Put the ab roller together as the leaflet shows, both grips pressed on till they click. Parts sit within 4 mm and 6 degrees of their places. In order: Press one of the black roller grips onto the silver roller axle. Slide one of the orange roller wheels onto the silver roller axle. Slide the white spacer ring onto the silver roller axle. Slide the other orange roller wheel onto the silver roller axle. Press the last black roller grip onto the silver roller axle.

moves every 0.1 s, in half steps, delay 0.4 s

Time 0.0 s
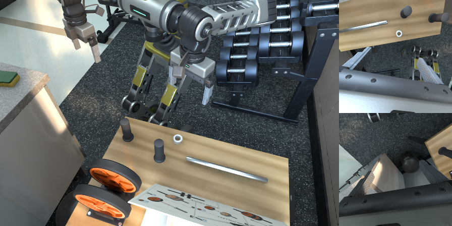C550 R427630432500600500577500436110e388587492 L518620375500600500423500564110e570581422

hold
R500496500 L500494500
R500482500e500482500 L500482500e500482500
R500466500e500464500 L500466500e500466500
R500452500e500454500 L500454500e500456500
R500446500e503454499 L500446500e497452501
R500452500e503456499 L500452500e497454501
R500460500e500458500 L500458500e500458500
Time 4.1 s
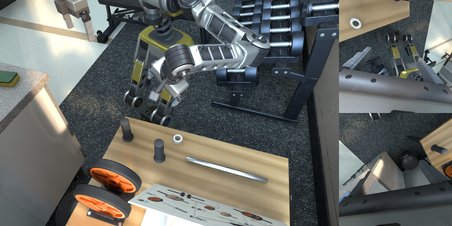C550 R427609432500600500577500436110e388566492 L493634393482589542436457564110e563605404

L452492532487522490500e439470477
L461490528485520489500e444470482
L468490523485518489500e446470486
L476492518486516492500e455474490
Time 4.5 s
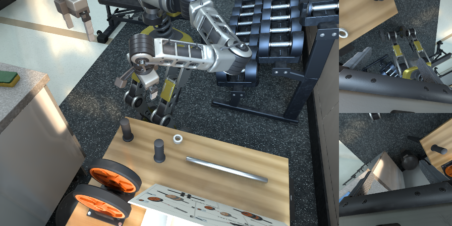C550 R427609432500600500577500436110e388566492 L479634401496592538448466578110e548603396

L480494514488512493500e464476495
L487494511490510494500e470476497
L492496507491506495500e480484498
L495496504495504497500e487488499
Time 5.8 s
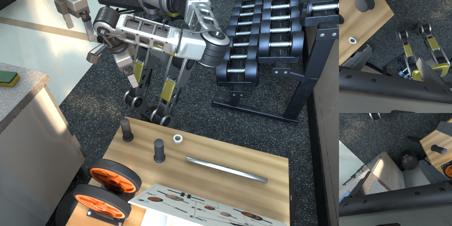C550 R427609432500600500577500436110e388565491 L470631408513597521461486591110e533593392

R503500499 B500500547
B500500553
L503500499 B500500560
B500500566
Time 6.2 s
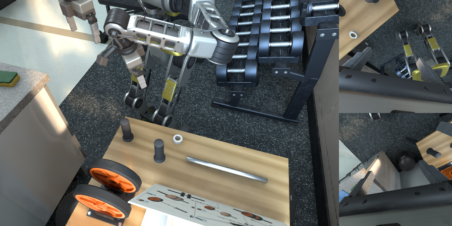C550 R434609427500600500582500443110e390565483 L479631406511597522454486587110e543593397

B500500571
B500500575
B500500578
B500500581
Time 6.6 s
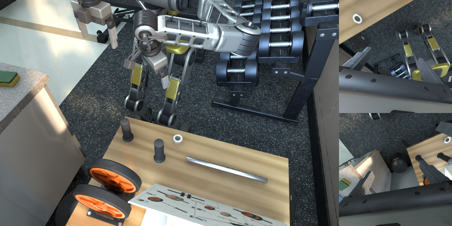C550 R450609418500600500591500458110e397565466 L497631406507597524439485578110e562593408

B500500583
B500500584
B500500584
B500500583
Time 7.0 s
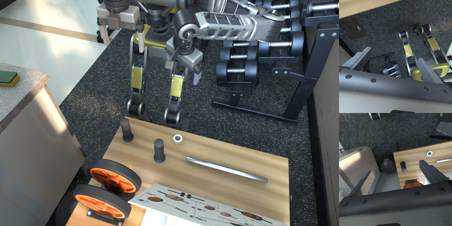C550 R472609412500600500598500480110e410565446 L521631411502597525423485562110e584593427

B500500581
B500500578
R500500500 B500500575
B500500571
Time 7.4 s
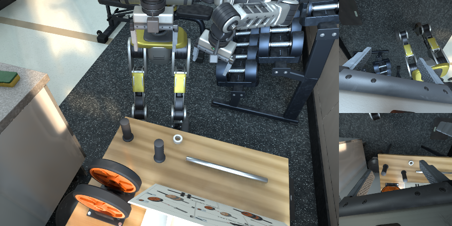C550 R498609411500600500600500505110e429565429 L545631422495597524410485541110e602593454

B500500565
B500500559
B500500553
B500500546
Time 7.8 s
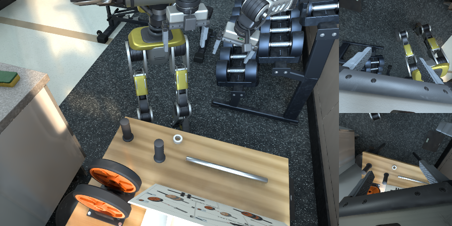C550 R520609415500600500596500527110e449565417 L564631437490597523403485520110e612593480

B500500538
R498500499 L498500499 B500500530
B500500522
B500500514
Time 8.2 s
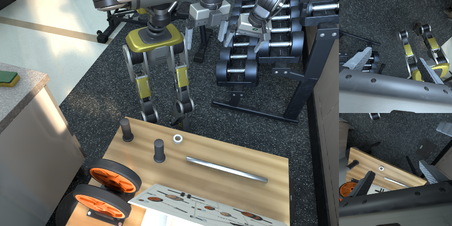C550 R535609422500600500591500542110e464565412 L575631450486597521401485504110e615593501

R498500499 L498500499
B507500501
B518500499
L502502497 B531500500
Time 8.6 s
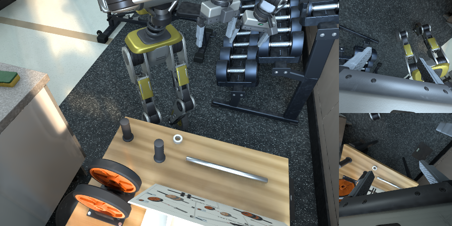C550 R541609425500600500587500549110e471565411 L579631456485597520401485497110e616593509

B542500501
B551500501
B558500501
B563500501
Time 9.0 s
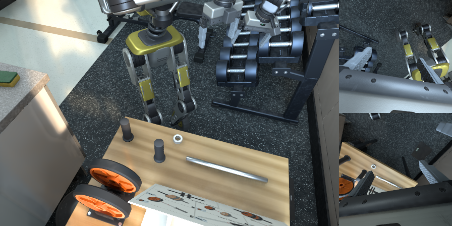C550 R544608419500600500587500549110e474565405 L582631450485597520401486497110e619593503

B566500502
B566500501
B564500501
B559500501
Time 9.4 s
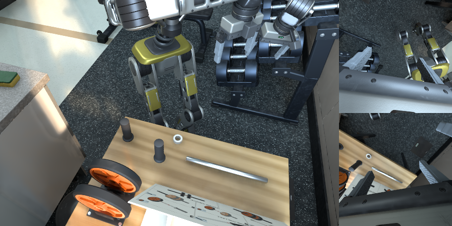C550 R556609398500600500587500549110e486565384 L594631430485597520401486496110e631593483

B552500501
B543500501
B532500501
B521500500
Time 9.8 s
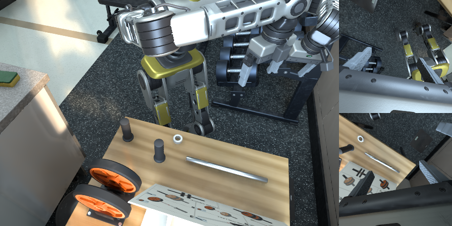C550 R570609374500600500587500549110e500565360 L607631406485597520401485496110e644593460

B509500499
B502500494
B499500483
B500500469
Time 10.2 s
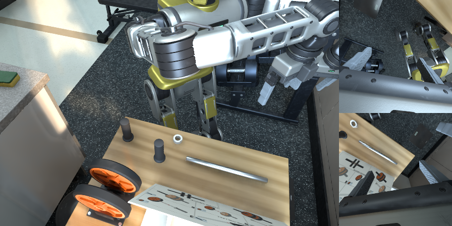C550 R578609362500600500587500549110e508566347 L615631393485597520401485496110e651593447

L499500497 B500500456
R498500496 L499500497 B500500446
L498500499 B500500437
L498500499 B501500430
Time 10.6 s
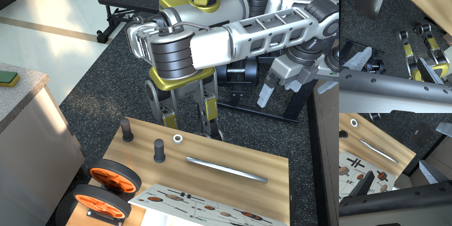C550 R573609359500600500589500545110e503565347 L612631389486597520401485501110e651593441

B501500425
B500500423
B500500424
R499500502 B500500427
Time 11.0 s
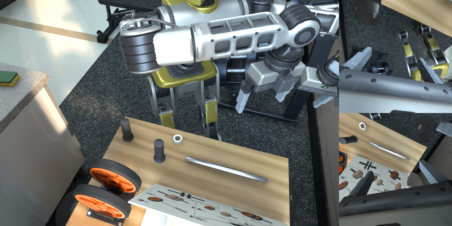C550 R556609352500600500596500528110e485566353 L600631374490597523403485518110e648593418

B500500433
B500500441
B500500452
B500500463
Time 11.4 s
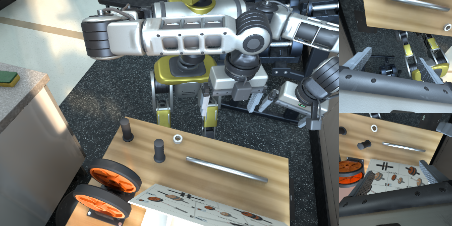C550 R534609347500600500600500506110e465566364 L581631359495597524409485540110e638593391

R503500499 L502500501 B500500476
B500500489
R504500500 L503500502
hold
